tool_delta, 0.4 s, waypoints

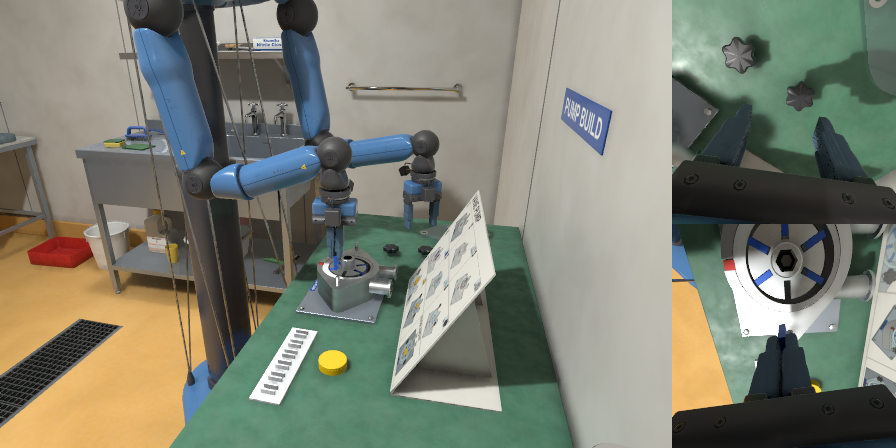R -7 445 920, 0 100 -1, 99 0 -15, 7. L 233 481 1173, 0 100 0, 96 0 28, 66. Base. Camera 596, -1 38 92, 100 2 0

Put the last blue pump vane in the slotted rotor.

R538512526500501513493 L500499500 B500500500
